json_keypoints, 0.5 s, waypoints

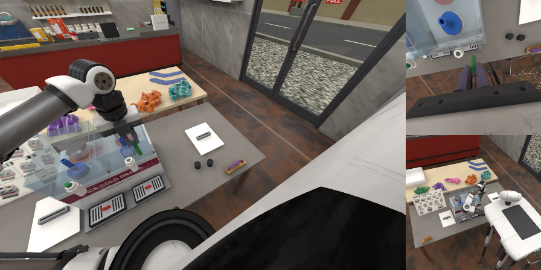R 616 19 380, 1 0 -100, 1 -100 0, 14. Base. Camera 238 -40 741, 58 -34 -74, -51 -86 0
{"arm": {"points": [614.9, 19.3, 499.7, 615.5, 36.4, 379.7, 615.9, 2.2, 379.7]}, "base": [0.0, 0.0, 0.000]}

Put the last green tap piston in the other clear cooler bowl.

{"arm": {"points": [629.0, 66.6, 488.5, 629.8, 77.3, 368.6, 630.0, 57.0, 368.5]}, "base": [0.0, 0.1, 0.000]}
